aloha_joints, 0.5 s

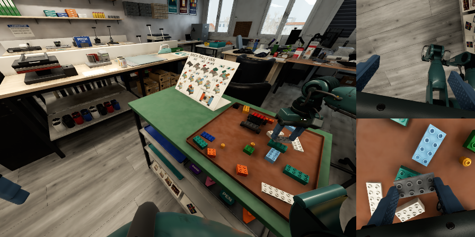R joints 118 93 -114 103 -90 95 32, 349 -507 937, -2 0 -100, 37 93 -1, 57. L joints 135 89 -110 137 108 -106 50, 272 331 1023, 1 0 -100, 1 -100 0, 110. Torso joints 355. Base. Head -13 38. Camera 114 -19 1295, 77 -17 -62, -22 -98 0
[2.353, 1.560, -1.923, 2.385, 1.893, -1.846, 0.878, 1.00, 2.068, 1.625, -1.998, 1.795, -1.578, 1.663, 0.552, 0.51, 0.355, 0.000, 0.000, 0.000, -0.219, 0.666]

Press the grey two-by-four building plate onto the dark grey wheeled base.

[2.354, 1.559, -1.922, 2.385, 1.895, -1.847, 0.879, 1.00, 1.991, 1.195, -2.067, 1.413, -1.409, 1.507, 1.157, 0.42, 0.355, 0.000, 0.000, 0.000, -0.219, 0.666]
